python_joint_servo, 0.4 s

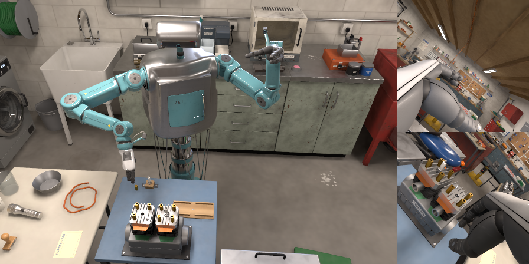R joints 43 81 -53 130 41 -67 68, 415 -356 1020, 1 0 -100, 98 -20 1, 15, tips 15 26 124, 15 68 125, 6 44 74. L joints 75 22 -4 108 56 -69 85, 512 152 1552, 27 -96 5, -92 -27 -27, 96, tips 15 12 123, 21 -106 124, 4 -106 125. Torso joints 392. Base. Camera 1383 -418 2015, -73 28 -62, 36 93 0
right.servo_j([0.754, 1.418, -0.929, 2.277, 0.723, -1.169, 1.193])
right.gripper.move(0.015)
right.move_thumb(0.015, 0.026, 0.124)
right.move_index(0.015, 0.068, 0.125)
right.move_middle(0.006, 0.044, 0.074)
left.servo_j([1.305, 0.383, -0.078, 1.876, 0.973, -1.197, 1.491])
left.gripper.move(0.096)
left.move_thumb(0.015, 0.012, 0.123)
left.move_index(0.021, -0.106, 0.124)
left.move_middle(0.004, -0.106, 0.125)
torso.move(0.392)
base.move(0.000, 0.000, 0.000)

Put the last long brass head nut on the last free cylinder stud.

right.servo_j([0.470, 1.486, -1.106, 2.470, 0.253, -1.208, 1.675])
left.servo_j([1.306, 0.383, -0.079, 1.877, 0.972, -1.198, 1.492])
